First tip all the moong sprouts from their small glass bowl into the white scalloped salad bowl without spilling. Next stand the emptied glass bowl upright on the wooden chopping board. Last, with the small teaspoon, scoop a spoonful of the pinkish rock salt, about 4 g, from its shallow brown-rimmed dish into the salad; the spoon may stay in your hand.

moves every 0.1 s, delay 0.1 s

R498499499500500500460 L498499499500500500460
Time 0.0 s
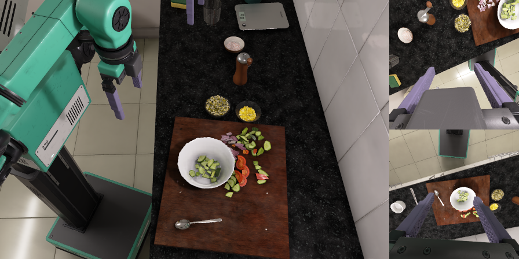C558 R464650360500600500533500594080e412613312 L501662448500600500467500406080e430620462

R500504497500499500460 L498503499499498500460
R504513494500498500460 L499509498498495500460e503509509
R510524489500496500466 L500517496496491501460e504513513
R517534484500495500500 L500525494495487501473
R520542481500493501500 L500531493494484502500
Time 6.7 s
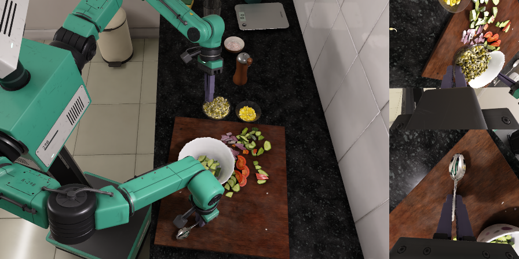C558 R504746321495600497439500579006e440660300 L512722412499589454550460423004e446648473

R495499498500481500500 L508496463499518499500
R495499498501481500500 L508499462499518499500
R495499498501481500500e498498497 L508499464499518499500
R494499499500481500500 L508499465499518498500
R494499498499481500500 L508499466499518499500
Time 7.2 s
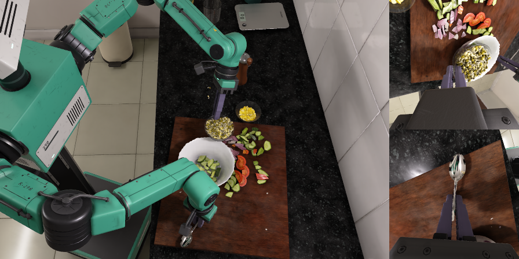C558 R502746321497600496415499552006e438659297 L516721394483588457521460411004e463644456

R495499499500482500500 L508500467499517499500
R496499498500483500500 L508500469500515499500
R496499499500487500500 L505499476500512499500
R496499499500491500500 L502499484499508499500
R497499500500495500500 L500499493499504499500
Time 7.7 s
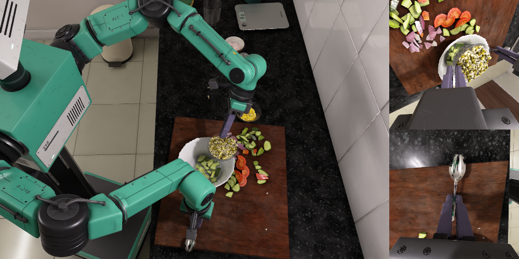C558 R501746320498600495403499525006e437659295 L521721379472588463496460408004e474647437

L499499499
L499498501
hold
hold
hold
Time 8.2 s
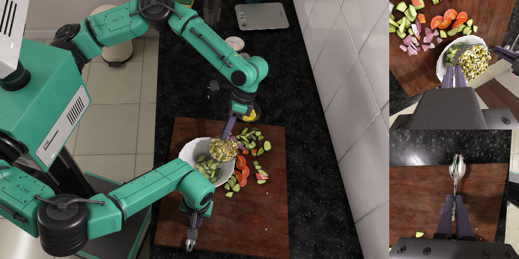C558 R501746320498600495403499523006e437659295 L521721378471588463493459409004e475648434

hold
hold
hold
hold
hold
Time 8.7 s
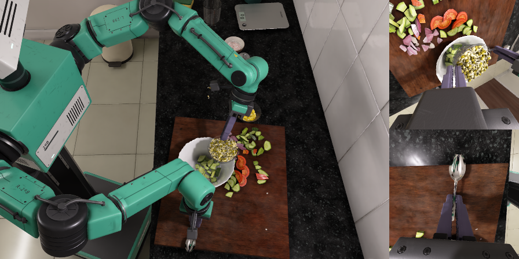C558 R501746320498600495403499523006e437659295 L521721378471588463493460409004e475648434

hold
hold
hold
hold
hold
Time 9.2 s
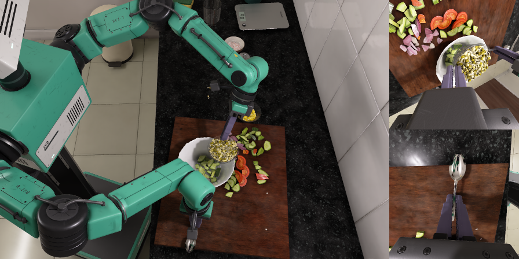C558 R501746320498600495403499523006e437659295 L521721378471588463493460409004e475648434

R498499500500497500500 L498499500501500497500
R497499499500493500500 L498499500502500493500e496495508
R496499499500489499500 L497498500503500488500
R495498499500485499500e499498498 L497497500503500485500e490488517
R495498499500483500500e500498500 L497497500504500483500
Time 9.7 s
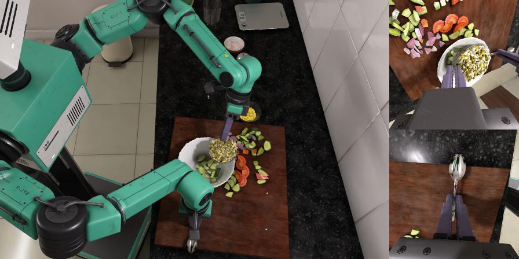C558 R500746320499600495401500511006e436659294 L521722378483593466489464407004e473645438

R496499499500482500500 L497497500505500481500
R496500499500482500500 L498498500505500481500e488483508
R495499498500481500500 L497498500505500482500e490490509
R495499498500481500500 L497497499505501482500e493497511
R495499499500482499500 L497497499505501481500e495501511
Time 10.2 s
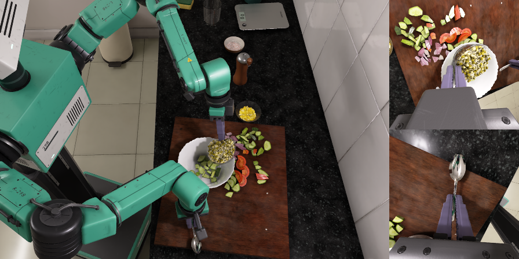C558 R498746319501600495403499477006e435658292 L521721378516596476479479404004e466636445

R496499500500482499500 L497496500505500481500e497503509
R496499500500482500500 L496496500505500481500e498501505
R495499499501482500500 L497496499505500481500
R495499499501481500500 L496497498505501481500
R496499499500481500500 L495496498505501482500
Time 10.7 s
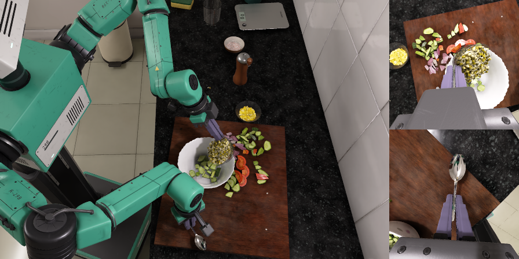C558 R497746319502600496414500449006e433658289 L520720378545588484475495403004e464636449

R496499499500482500500 L495496498505500482500
R495500499500482500500 L495497498505500481500e510508490
R495500499500482500500 L494497498505501481500e513515490
R495499499500482500500 L493496498505501481500e513513486
R496499499500481500500 L492496498505501481500e514515481
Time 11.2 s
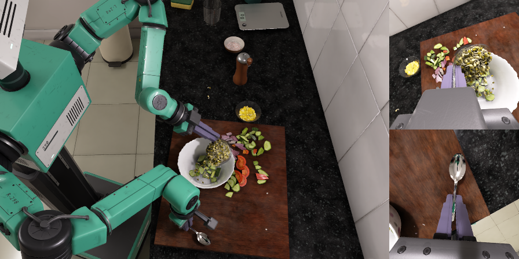C558 R495746319504600497439500420006e431659287 L517719377575566492477515404004e468639445

R496499499500481500500 L491496497505500481500e516519480
R495499499500482499500 L492496497505500481500e516523478
R495499499500482499500 L493496498504500483500e513522481
R496499500500483500500 L494497500502500490500
R497499500500489500500 L497498501501500496500
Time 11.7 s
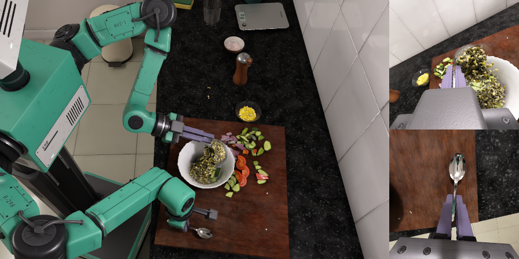C558 R493746318505600499470500405006e429658285 L513717375592539496484530406004e475649435

hold
hold
hold
L499499500
hold
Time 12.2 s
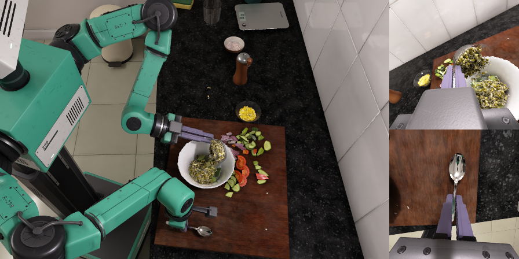C558 R493746318505600499476500403006e429659284 L513717376592538497484531406004e476650434

hold
hold
hold
hold
hold
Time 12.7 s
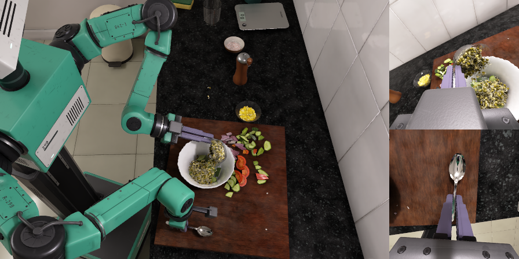C558 R493746318505600499476500403006e429659284 L513717376592538497484531406004e476650433

hold
hold
hold
hold
hold
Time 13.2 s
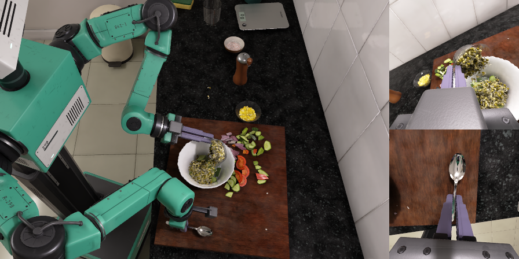C558 R493746318505600499476500403006e429659284 L513717376592538497484531406004e476650433

hold
hold
hold
hold
hold
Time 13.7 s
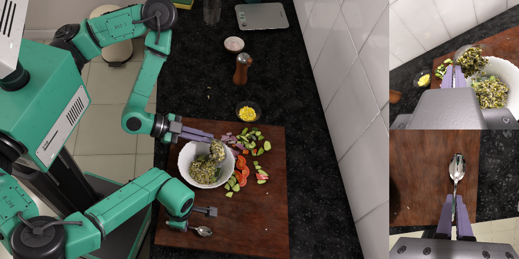C558 R493746318505600499476500403006e429659284 L513717376592538497484531406004e476650433

hold
hold
hold
hold
hold
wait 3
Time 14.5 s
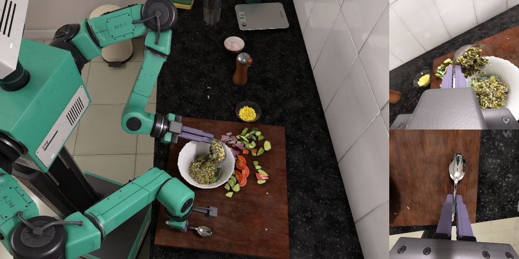C558 R493746318505600499476500403006e429659284 L513717376592538497484531406004e476650433

hold
hold
hold
hold
hold
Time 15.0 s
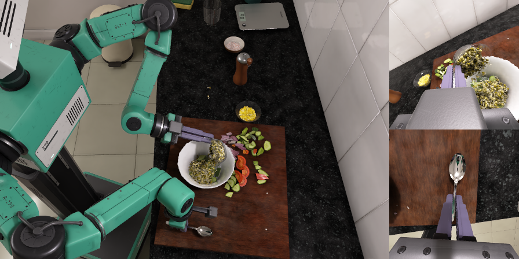C558 R493746318505600499476500403006e429659284 L513717376592538497484531406004e476650433

hold
hold
hold
hold
hold
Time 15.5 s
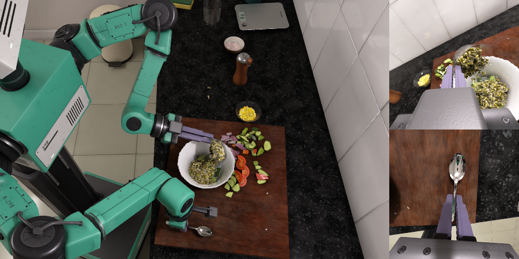C558 R493746318505600499476500403006e429659284 L513717376592538497484531406004e476650433

hold
hold
hold
hold
hold
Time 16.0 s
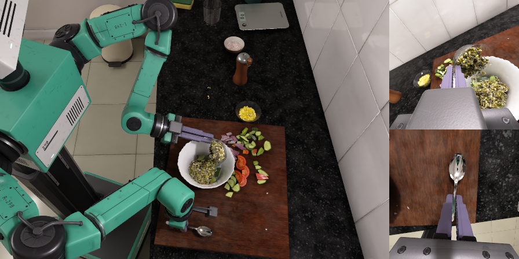C558 R493746318505600499476500403006e429659284 L513717376592538497484531406004e476650433

hold
hold
hold
hold
hold
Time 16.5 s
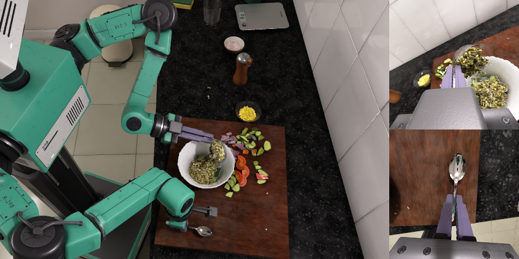C558 R493746318505600499476500403006e429659284 L513717376592538497484531406004e476650433

hold
hold
hold
hold
hold
hold
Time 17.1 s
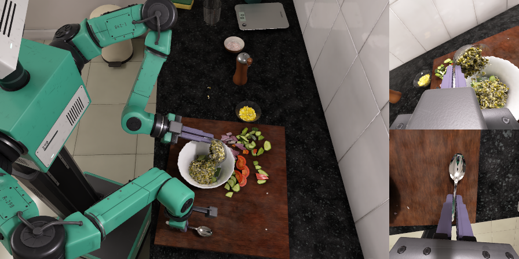C558 R493746318505600499476500403006e429659284 L513717376592538497484531406004e476650433

hold
hold
hold
hold
hold
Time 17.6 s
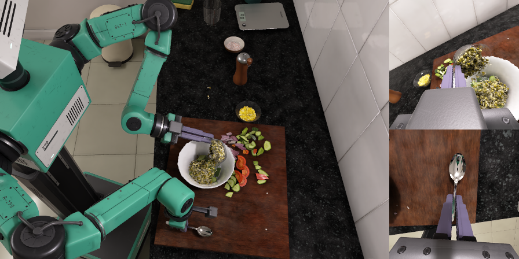C558 R493746318505600499476500403006e429659284 L513717376592538497484531406004e476650433

hold
hold
hold
hold
hold
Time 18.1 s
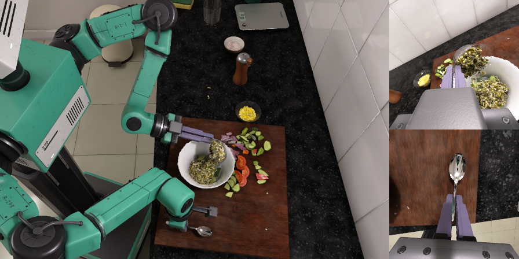C558 R493746318505600499476500403006e429659284 L513717376592538497484531406004e476650433

hold
hold
hold
hold
hold
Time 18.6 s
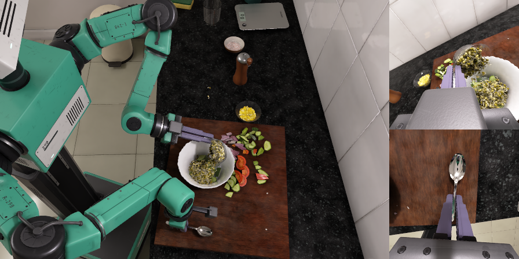C558 R493746318505600499476500403006e429659284 L513717376592538497484531406004e476650433

hold
hold
hold
hold
hold
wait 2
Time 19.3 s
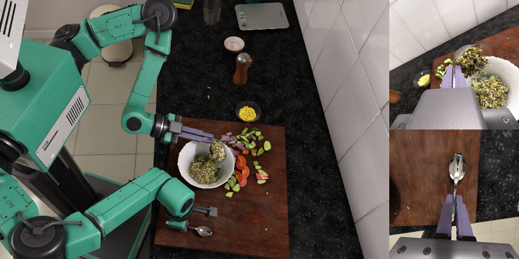C558 R493746318505600499476500403006e429659284 L513717376592538497484531406004e476650433

hold
hold
hold
hold
hold
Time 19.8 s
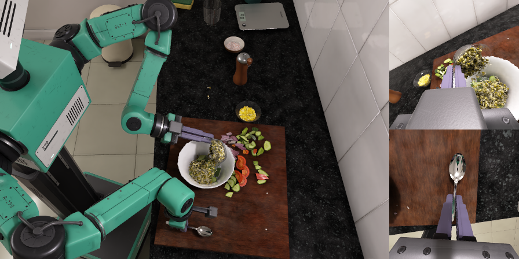C558 R493746318505600499476500403006e429659284 L513717376592538497484531406004e476650433

hold
hold
hold
hold
hold
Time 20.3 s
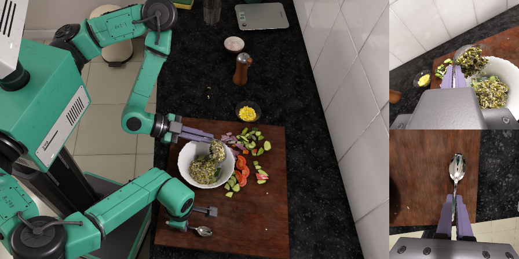C558 R493746318505600499476500403006e429659284 L513717376592538497484531406004e476650433

hold
hold
hold
hold
hold
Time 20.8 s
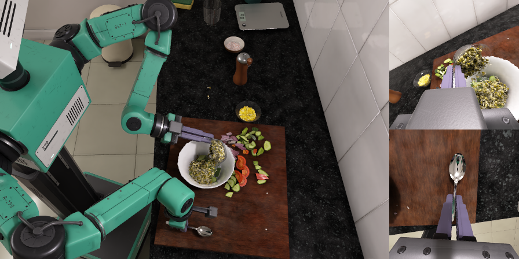C558 R493746318505600499476500403006e429659284 L513717376592538497484531406004e476650433

hold
hold
R499499501500497500500 L499499500500503498500
R498499500500494500500 L499499499501506496500
R497499500500492500500 L499498498502509494500
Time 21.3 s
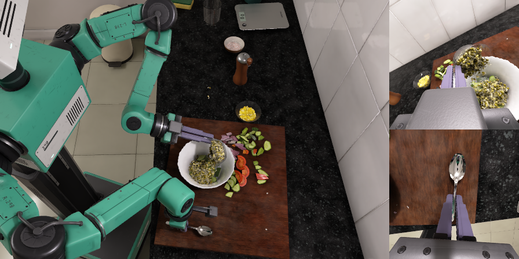C558 R493746318505600499479500402006e429659284 L513717375593536494482531407004e476650434

R497500500500491500500 L499498496502511493500e499504507
R498503500499492500500e502500502 L499498496502513491500e499507511
R498506501499494500500 L500498497502515491500e497505512
R499508501 L500498497502515491500e497504513
R498509500 L499498498502515491500e496505514
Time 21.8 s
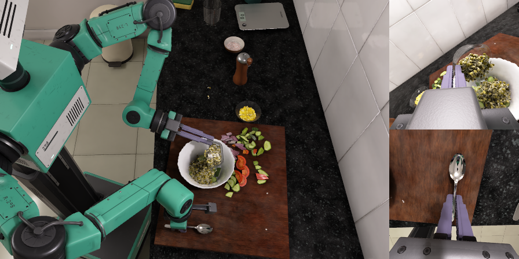C558 R492748318505600499492499400006e429659284 L514717373593524474466539414004e475652438

R498506500 L499498498503515490500
R499502500500500499520 L499497497503515490500e496501512
L499497497502515491500
L499498498502515491500e495502513
L500498498503514491500e495503512
